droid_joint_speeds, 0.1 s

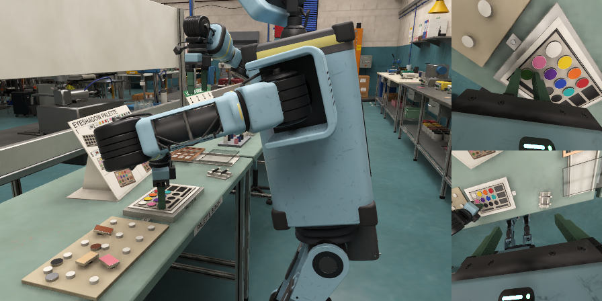R joints 109 40 -66 110 -74 115 -105, 389 -187 356, 0 0 -100, 0 -100 0, 110. L joints 86 29 -95 106 73 -82 110, 400 93 38, 0 0 -100, 51 -86 0, 25. Torso joints 500. Base. Camera -89 964 467, 30 -92 -26, -95 -31 0

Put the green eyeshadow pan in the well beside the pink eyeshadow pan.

[0.00, 0.00, 0.00, 0.00, 0.00, 0.00, 0.01, 0.00, 0.01, 0.01, 0.01, 0.01, 0.01, -0.01, 0.00, 0.64, 0.000, 0.000, 0.000, 0.00]
